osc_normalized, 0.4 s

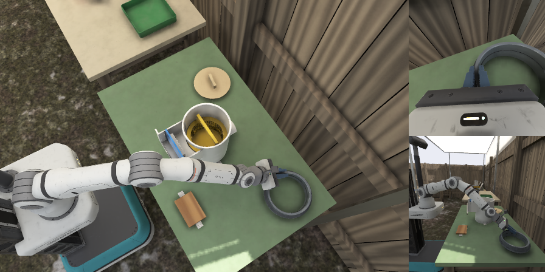R 876 -338 50, 80 -24 -54, -30 -96 -1, 10. Camera 448 -445 1237, 18 32 -93, 87 -49 0

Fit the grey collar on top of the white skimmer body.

[-0.180, 0.161, 0.465, -0.005, 0.010, 0.000, 1.00]
